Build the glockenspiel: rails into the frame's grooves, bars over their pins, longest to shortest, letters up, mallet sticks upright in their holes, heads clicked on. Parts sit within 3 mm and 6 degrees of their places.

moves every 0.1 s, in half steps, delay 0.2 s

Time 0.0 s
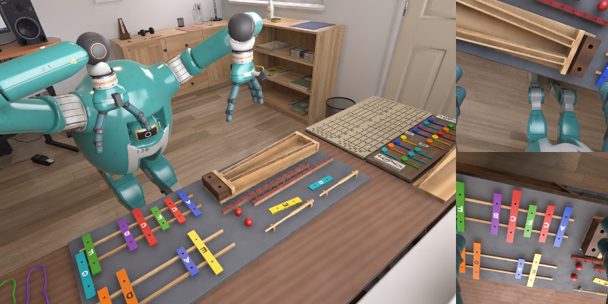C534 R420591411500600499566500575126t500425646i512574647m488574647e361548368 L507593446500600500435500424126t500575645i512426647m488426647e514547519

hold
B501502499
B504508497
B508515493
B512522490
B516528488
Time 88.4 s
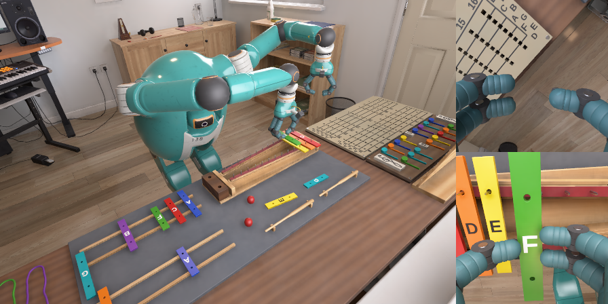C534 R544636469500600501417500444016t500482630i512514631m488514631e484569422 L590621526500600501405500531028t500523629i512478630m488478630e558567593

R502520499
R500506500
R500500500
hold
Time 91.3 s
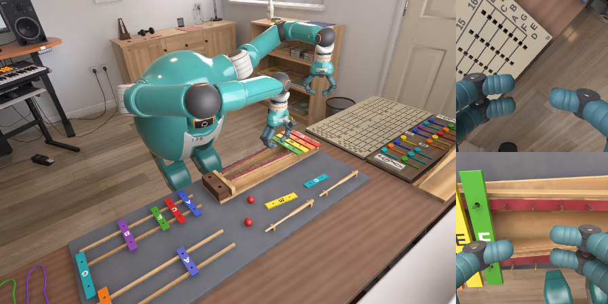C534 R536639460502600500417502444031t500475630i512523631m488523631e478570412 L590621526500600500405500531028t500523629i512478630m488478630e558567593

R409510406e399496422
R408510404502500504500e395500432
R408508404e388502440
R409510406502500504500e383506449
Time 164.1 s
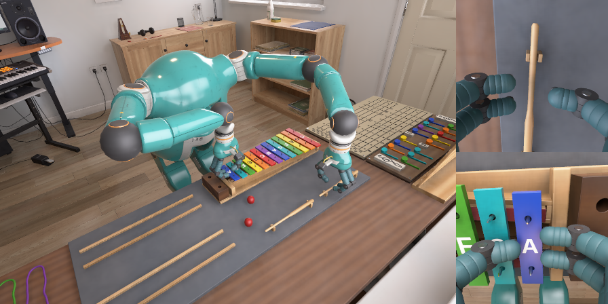C534 R491648432503600504418505443016t500482630i512515630m488515630e433577382 L575655417500600501443499582025t500521630i512479631m488480631e572581490

R499496498t500496500i500504500m500504500 L500516500i500505500m500505500
R491482495t500494500i500505500m500505500 Lt500498500i500505500m500505500
R481468487i500505500m500505500 L499502498t500498500i500505500m500506500
R462466476t500498500i500504500m500504500 Lt500497500i500505500m500506500
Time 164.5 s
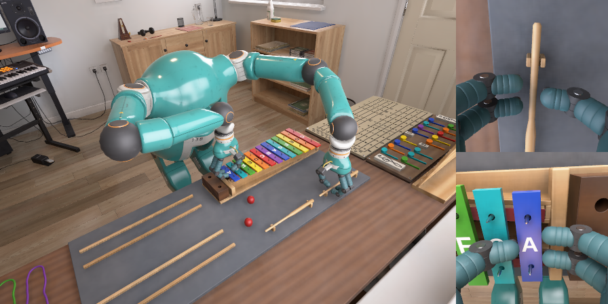C534 R490647432503600504418505443021t500479629i512517630m488517630e432577382 L575659417500600501444499583013t500516629i512485631m488486631e572583489

R447468463 Lt500496500i500505500m500506500
R432472455 Lt500496500i500505500m500506500
R421474449499500503500t500501500e387472505 Lt500496500i500505500
R412474440 Lt500500499i500501499m500501499
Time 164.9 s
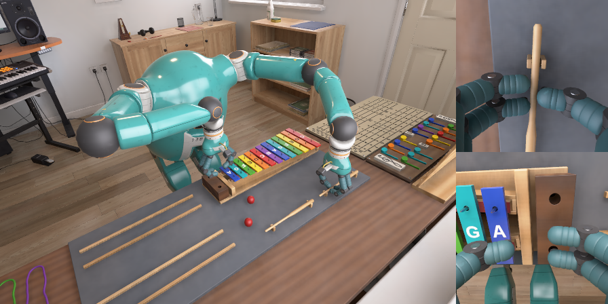C534 R481640426504600504418505443028t500476629i512521630m488521630e421573380 L575659417500600501444499583004t500513630i512491631m488492631e572583489

R406472436 Lt500499498i500501499m500502498
R402472433 Lt500498497i500501498m500503497
R400472434499500503500 L498498501t500496498i500502499
R402472433 L496484497t500497499m500503499
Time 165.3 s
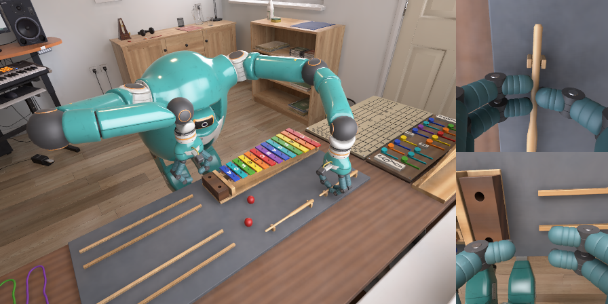C534 R461634413503600503418504443028t500477629i512522630m488522630e394568384 L575659417500600501444499583001t500512629i512493630m488494631e572583489

R402472433496500502500 L492466493i500502499
R405472434 L481456483496500506500t500496499i500503499m500504499
R408474437 L468452475493502512500t500496498m500504498
R414476439499500503500 L460448466490502516500t500495497i500504498
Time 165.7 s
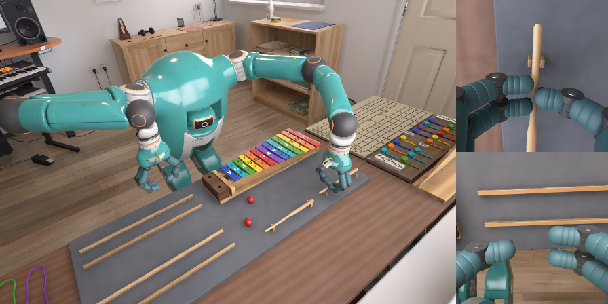C534 R440628398502600501418502443028t500477629i512522630m488522630e366565399 L573654416499600500444499583000t500511629i512493630m488494631e572582489

R421478445e454500553 L453444460487502519500m500505497
R429480452498500501500e465504543 L444440456485504525500
R437484457e474504534 L436436453481504529500
R445488462 L422432457477504535500
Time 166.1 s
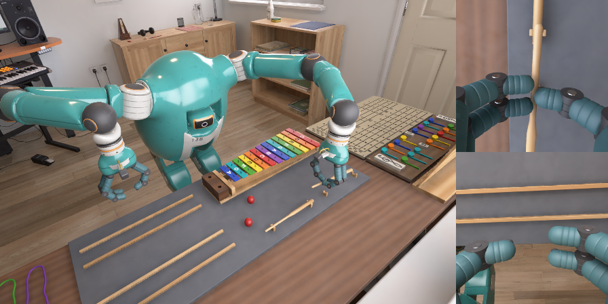C534 R421622385501600501418501443028t500477629i512522630m488522630e353563414 L564642408486599492445499584000t500511629i512494630m488494631e570579487

R453494467498500501500 L409432470477504540500
R466502474 L400436494474506543500
R476508482 L393444517473506546500e535516552
R488506493 L391454536473506546500
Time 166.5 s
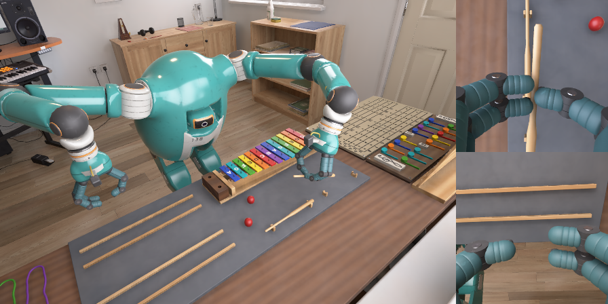C534 R409620377501600500417500444028t500477629i512522630m488522630e348563420 L545628400460589477448499586000t500511629i512494630m488494631e570578487

L390460548474506548500
L391464554475506550500
L391464556475506550500
L391466556476506547500e514562544
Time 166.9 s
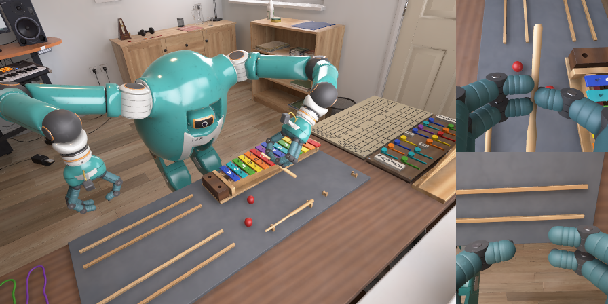C534 R407621376500600500418500443028t500477629i512522630m488522630e347563422 L521617407433564464452499588000t500511629i512494630m488494631e577584499

R499500498 L392468553477506544500e506562532
L397468549479506541500e500562518
L404472545484504536500e494560507
L415478540486504531500e488556499
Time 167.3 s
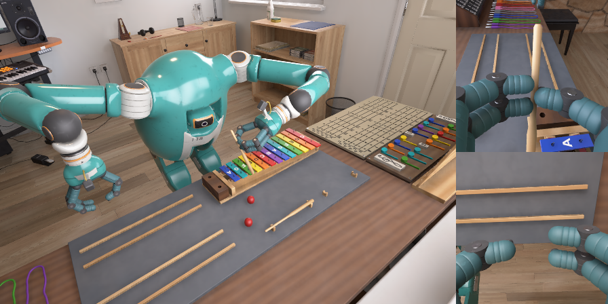C534 R407621376500600500418500443028t500477629i512522630m488522630e347563422 L497609419415532458456500590000t500511629i512494630m488494631e581596508

L422486537488504526500
L435502531492504519500
L448518525494502516500
L469530515494502512500
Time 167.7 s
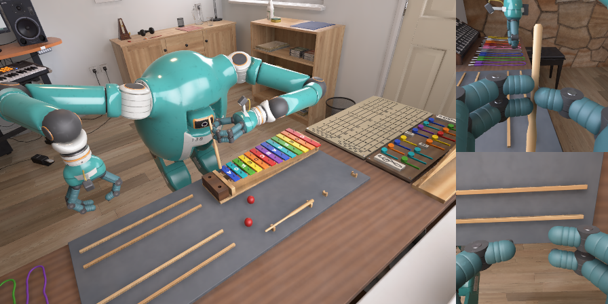C534 R407621376500600500418500443028t500477629i512522630m488522630e347563422 L478604427410509458458500591000t500511629i512494630m488494631e579607509

L488534508496502506500
L498524501497500504500
L500508500499500503500
hold
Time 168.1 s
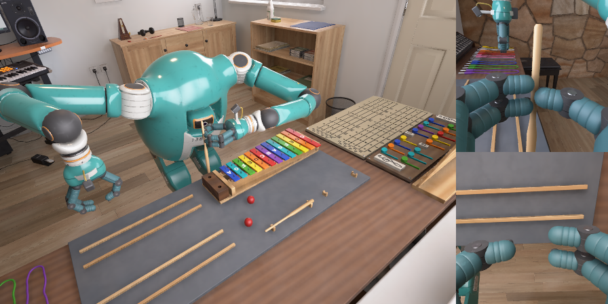C534 R407621376500600500418500443028t500477629i512522630m488522630e347563422 L473610430409501459459500591000t500511629i512494630m488494631e575619509

L500500500
hold
Le509478496
Le513464494
Le513464494
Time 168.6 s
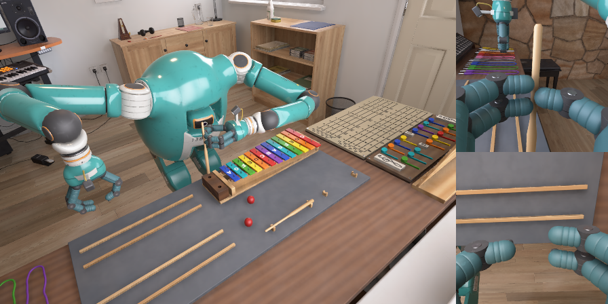C534 R407621376500600500418500443028t500477629i512522630m488522630e347563422 L473610430409500459459500591000t500511629i512494630m488494631e574621510

Le508470494
Le508470494
hold
hold
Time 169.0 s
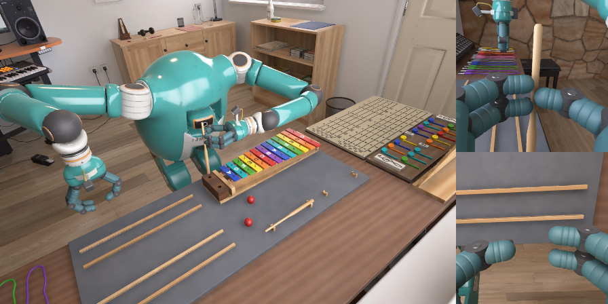C534 R407621376500600500418500443028t500477629i512522630m488522630e347563422 L473610430409500459459499591000t500511629i512494630m488494631e577614508

L500502500
L499506498501500497500
L500510496500500496500
L499510494
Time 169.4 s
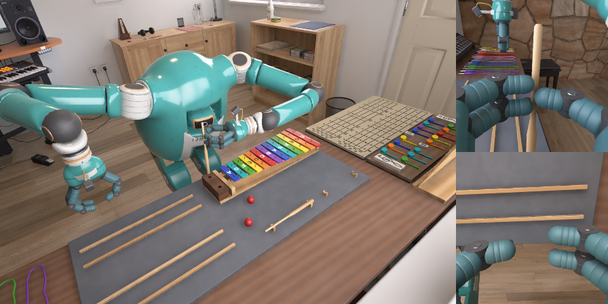C534 R407621376500600500418500443028t500477629i512522630m488522630e347563422 L473610430409500459459500591000t500511629i512494630m488494631e578612508

L498510496501500497500t500495498i500505497m500505498e496508497
L499514498e495516503
L500520500
L500530500
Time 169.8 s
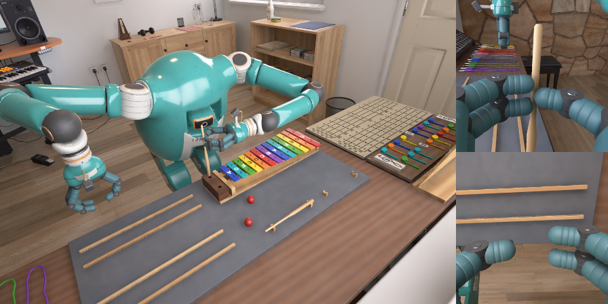C534 R407621376500600500418500443028t500477629i512522630m488522630e347563422 L473612429409503459459500591000t500511629i512494630m488494631e577612507

L500538500e488546512
L500536500e484550514
L500530500e486542513
L500520500e489528510
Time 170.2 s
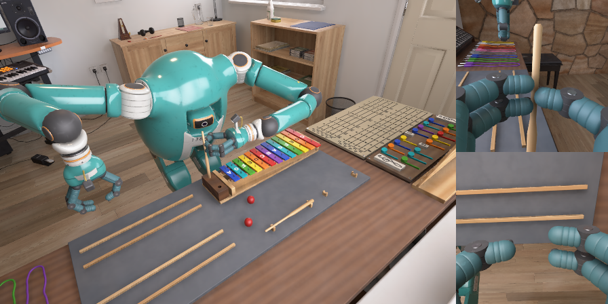C534 R407621376500600500418500443028t500477629i512522630m488522630e347563422 L473619429409503459459500591000t500511630i512494630m488494631e575619509

L500510500e494518505
L500504500e496508502
hold
hold
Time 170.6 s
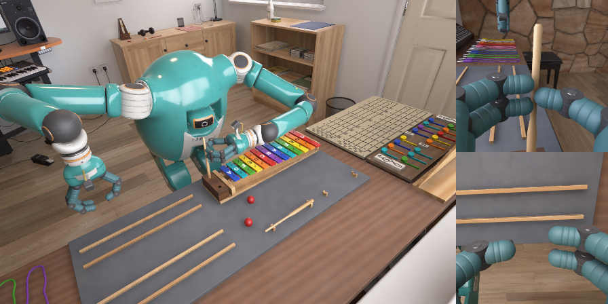C534 R407621376500600500418500443028t500477629i512522630m488522630e347563422 L473623429409503459459500591000t500511630i512494630m488494631e573625511

hold
R523506502498502501500t500501500i500499500m500499500 Lt500497499i500503499m500502499
R546512505499504503500t500503499i500498499m500498499 L500502500t500501500i500501500m500501500
R562516506501512502500t500501500i500499500m500499500 L502500499t500502500i500498500m500498500e495514504
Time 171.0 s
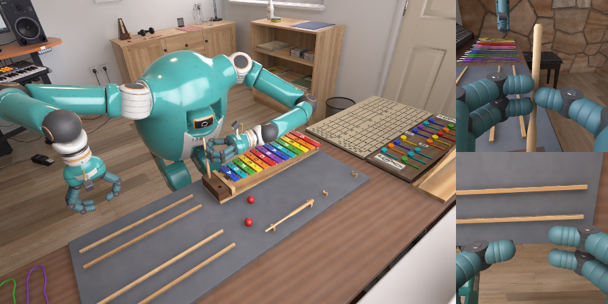C534 R407621376500600499417500444028t500477629i512522630m488522630e347563422 L473623429409503459459500591000t500511630i512494630m488494631e573626511

R573518505500520500500t500502499i500498499m500498499 L505498502t500503500i500497500m500497500e494518510
R587522506500526500500t500504499i500497499m500497499 L520498510t500505500i500493500m500493500e499518525
R600526506500534500500t500499500i500500501m500500501 L541498521t500512500i500486500m500485500e505514544
R612528507500542500500t500501500i500499500m500499500 L558498534504500494500t500510501i500487500e522488556
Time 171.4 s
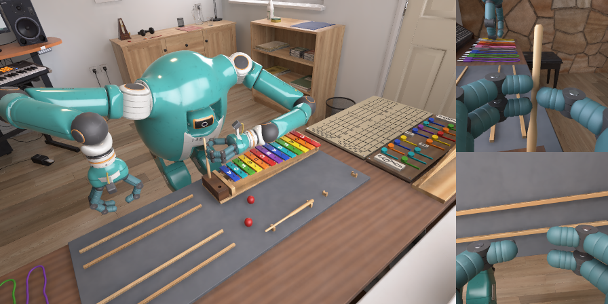C534 R420625377499600499413499451025t500479629i512521630m488521630e354563412 L473623429409503459459500591003t500513630i512493631m488493631e572628512

R618530511500548500500t500499501i500500501m500500501 L566496546508500483500t500506500m500490499
R621530509497552499500t500502500i500498500m500498500 L576494557512500470500t500502499
R621530509497554499500t500500501i500499500m500499500 L582492565519498460500
R621532509500556500500t500502499i500498499m500498499e614520446 L584492571522496452500
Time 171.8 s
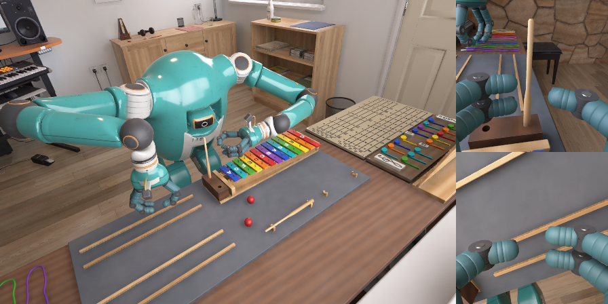C534 R447632379499600500401499483022t500480629i512519630m488519630e371566395 L486623438410513459459500591027t500523630i512479631m488479631e577624523

R621532509500558500500t500500501i500500501m500500501e617516458 L585492573524494449500
R621530509497558499500 L583492573528492447500
R621530509497558499500i500501501m500501501 L583492573529488449500
R620530510499554498500 L583492573529484449500
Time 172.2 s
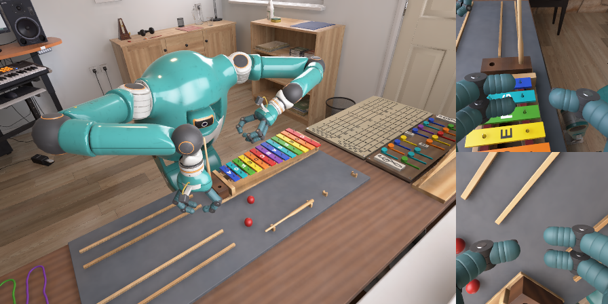C534 R473639381499600500403499525020t500481629i512518630m488518630e396571383 L505622453423550461455500589028t500523629i512478631m488478630e586596540

R617530509499552498500 L584492575530480451500
R610528508499546498500 L585494577533476453500
R603524507497540499500 L589496580535470457500
R591522506497534499500 L593494580535464461500
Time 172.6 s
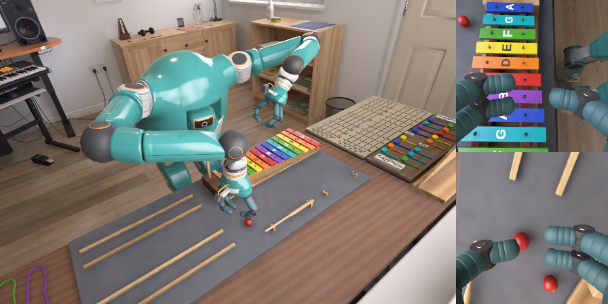C534 R496645382499600500418499557021t500481630i512519631m488519631e422577380 L522621468448579466445500584029t500523629i512478631m488478630e582575556

R578522505499528498500 L594494582534458469500
R566522504499522498500e564512523 L597496583532452474500
R557522504499516498500 L597496583530450479500
R544522504499512498500 L597496583527448487500e455476554
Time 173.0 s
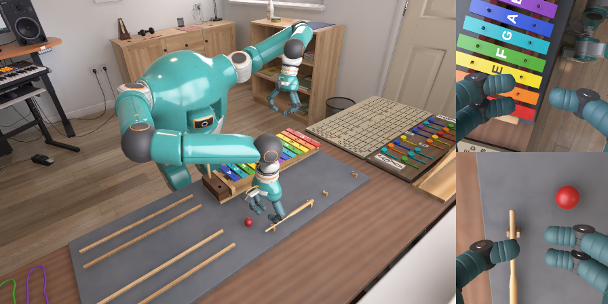C534 R518650384499600500438500578021t500481630i512519631m488519631e442581384 L545620488484597481422499562029t500523629i512478631m488478630e575565569

R528522502499508498500 L595498579521446492500e453478551
R513514500 L590498575515448495500e454478544
L584498571512452497500e459480535
L575498564508458498500
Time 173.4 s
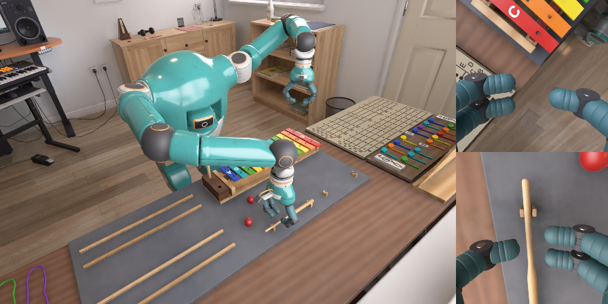C534 R526655385500600500444500583021t500481630i512519631m488519631e452584388 L566619506497600495404499527029t500523629i512478631m488478630e564559582

L566500555506464499500
L558502548504472498500
L548506541502478499500
L537510531502482499500
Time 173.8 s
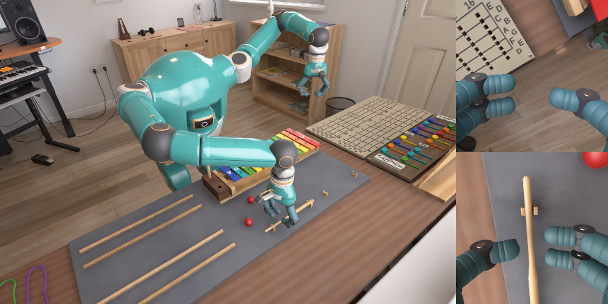C534 R526655385500600500444500583021t500481630i512519631m488519631e453585388 L582619520498600500400498497029t500523629i512478631m488478630e556555588

L525514521502488499500
L513510509
L504504503
L500500500499500498500
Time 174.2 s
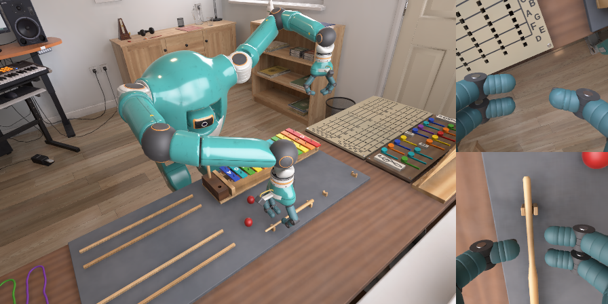C534 R526655385500600500444500583021t500481630i512519631m488519631e453585388 L589621526499600501401499485029t500523629i512478631m488478630e554553590

hold
hold
R502510499t500504500i500495500m500495500
R501520497t500505500
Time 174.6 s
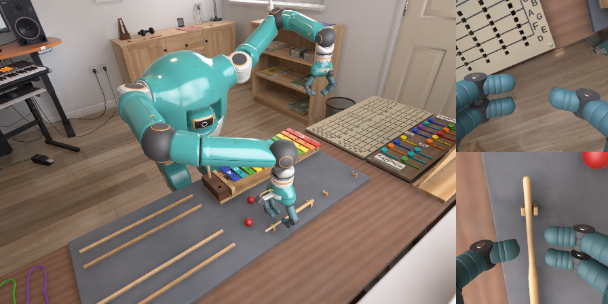C534 R526655385500600500444500583021t500481630i512519631m488519631e453585388 L590621526499600500401499485029t500524629i512478631m488478630e553553590

R501520497t500505500i500494500m500495500
R502512499t500504500i500494500m500494500
Ri500494500m500494500
R500502500t500503500i500494500m500494500
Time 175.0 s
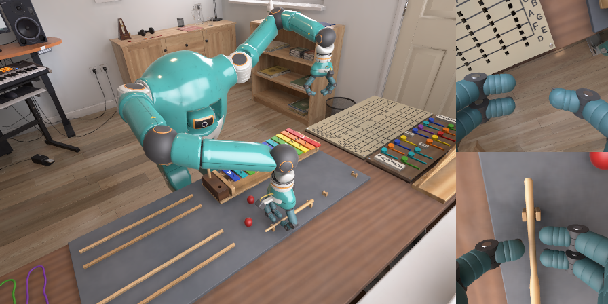C534 R527659384500600500444500583011t500485630i512514631m488514631e453586389 L590621526499600500401500485029t500523629i512478631m488478630e553553590

Rt500504500i500494500m500494500
Ri500499499m500499499
Rt500504499m500500499
Rt500500499i500498499m500498499
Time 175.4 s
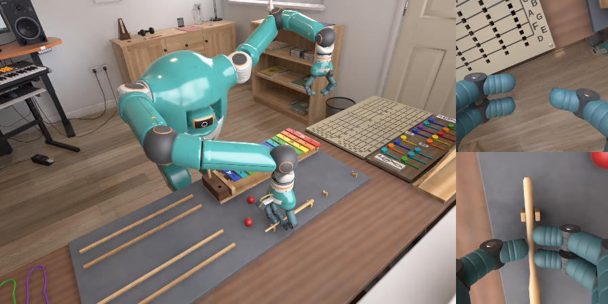C534 R527659385500600500444500583002t500489630i512508632m488508632e453587389 L590621526499600500401500485029t500524629i512478631m488478630e553553590

Rt500501498i500495498m500496498
R500498500t500501498m500495498
R497484504500504500500
R494468505500508500500
